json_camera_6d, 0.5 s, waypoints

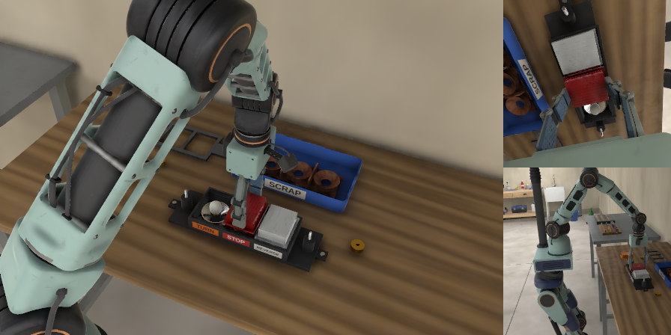R -8 76 975, -5 73 69, -39 62 -68, 73. Base. Camera 1660, 4 -73 -68
{"arm": {"position": [-0.008, 0.076, 0.975], "rotation": [0.922, 0.298, -0.250, -0.385, 0.619, -0.684], "gripper": 0.073}, "base": [0.000, 0.000, 0.000]}

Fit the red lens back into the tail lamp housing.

{"arm": {"position": [-0.009, 0.080, 0.978], "rotation": [0.925, 0.292, -0.244, -0.376, 0.598, -0.708], "gripper": 0.062}, "base": [0.000, 0.000, 0.000]}
